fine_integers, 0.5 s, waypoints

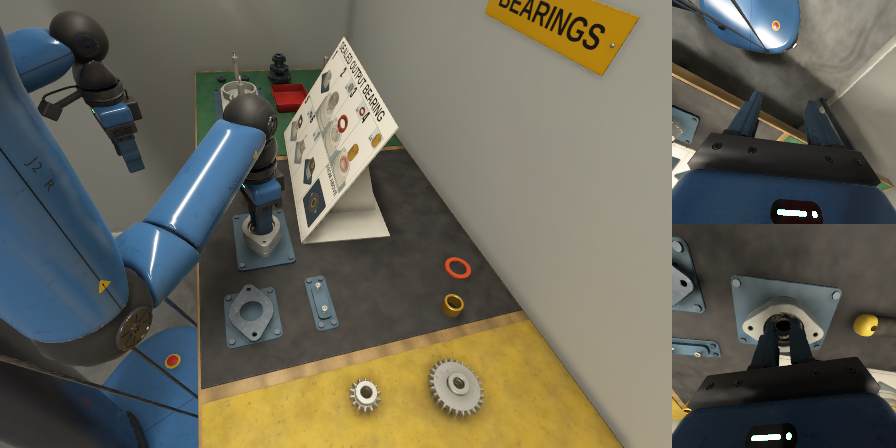R 342 -57 47, 0 0 -100, 12 99 0, 19. L 203 216 98, 0 0 -100, 0 100 0, 60. Base. Camera 119 -483 537, 50 49 -71, 76 -64 9
34244,-5662,4689,1911,31341,-1,1916,20340,21550,9847,-2,31404,6,6000,0,0,0

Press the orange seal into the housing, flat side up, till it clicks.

34253,-6754,7617,2048,31376,-22,5916,20497,21570,9879,-2,31418,2,6000,-3,6,1
